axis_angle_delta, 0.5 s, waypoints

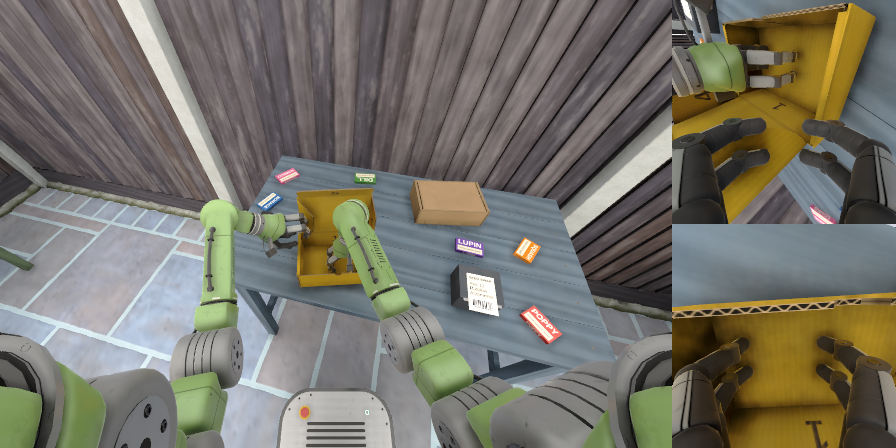R 523 -37 797, 1 0 -100, -3 100 0, 74, tips 19 -46 147, 18 45 146, -18 46 147, -18 -46 146. L 563 105 907, 28 -67 -68, -4 70 -71, 34, tips 18 25 131, 18 -25 130, -18 -23 130, -18 25 131. Base. Head 0 52. Camera 102 1 1550, 62 0 -79, 0 -100 0

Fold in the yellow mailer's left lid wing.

right position: -0.4 -0.2 -1.6; rotation: -0.52 0.85 -0.10 0.9; gripper: 7.9; thumb: 0.0 0.0 0.0; index: 0.0 0.4 0.1; middle: 0.0 0.0 0.0; ring: 0.0 0.4 0.2
left position: 3.7 -3.5 -0.2; rotation: 0.11 -0.70 0.70 4.3; gripper: 3.3; thumb: 0.0 0.0 0.0; index: 0.0 0.0 0.0; middle: 0.0 -0.4 0.1; ring: 0.0 0.0 0.0
base: 0.0 0.0 0.0
